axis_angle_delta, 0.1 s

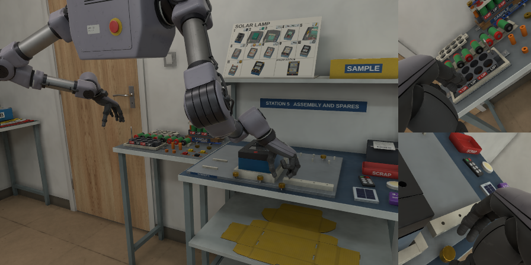R 228 -453 63, 0 0 -100, 51 -86 0, 34, tips 15 23 124, 23 72 125, 5 71 125, -11 40 66, -27 38 59. L 275 360 178, 0 0 -100, -100 0 0, 96, tips 15 12 123, 26 -105 124, 5 -106 125, -16 -106 122, -40 -102 103. Base. Camera -756 -679 451, 85 47 -23, 48 -88 -3

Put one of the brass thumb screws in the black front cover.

right position: 0.1 0.0 -1.6; gripper: 3.4; thumb: 0.0 0.0 0.0; index: 0.0 0.0 0.0; middle: 0.0 0.0 0.0; ring: 0.0 0.0 0.0; little: 0.0 0.0 -0.1
left position: 0.0 0.0 0.0; thumb: 0.0 0.0 0.0
base: 0.0 0.0 0.0
